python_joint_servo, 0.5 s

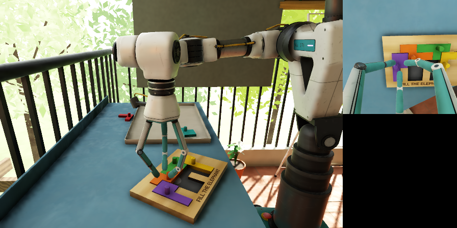R joints 94 -8 -84 66 -97 94 42, 509 234 73, -1 0 -100, -85 -52 1, 25, tips 0 -19 200, 16 9 199, -17 9 200. Torso joints 231. Base. Camera 465 691 386, 5 -94 -33, -100 -5 0
arm.servo_j([1.633, -0.142, -1.469, 1.151, -1.695, 1.644, 0.734])
arm.gripper.move(0.025)
arm.move_thumb(0.000, -0.019, 0.200)
arm.move_index(0.016, 0.009, 0.199)
arm.move_middle(-0.017, 0.009, 0.200)
torso.move(0.231)
base.move(0.000, 0.000, 0.000)

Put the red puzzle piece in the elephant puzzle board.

arm.servo_j([1.652, 0.186, -1.445, 1.339, -1.662, 1.671, 0.585])
arm.gripper.move(0.024)
arm.move_thumb(0.000, -0.019, 0.199)
arm.move_index(0.016, 0.010, 0.199)
